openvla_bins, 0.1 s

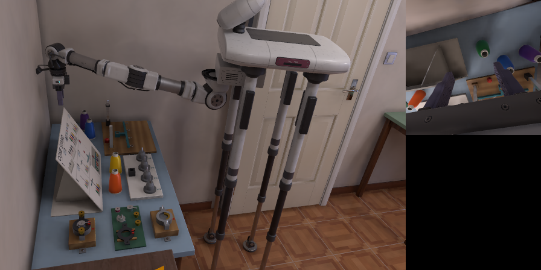R -652 -165 1624, -10 87 49, -28 -50 82, 68. Base. Camera 998, 11 -87 -49

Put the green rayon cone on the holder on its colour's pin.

128 128 128 128 128 128 157 127 127 128
